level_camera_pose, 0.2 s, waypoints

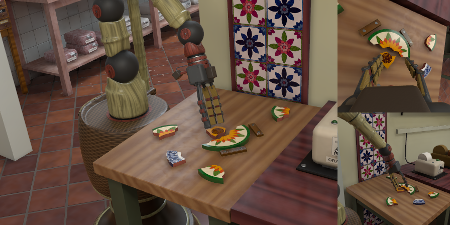R 62 683 1305, 14 91 -39, -41 -31 -86, 71. Camera 740, -5 44 90, 99 11 0
R516671576514591461459469414071

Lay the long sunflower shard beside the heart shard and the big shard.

R516671576516591462476466409071
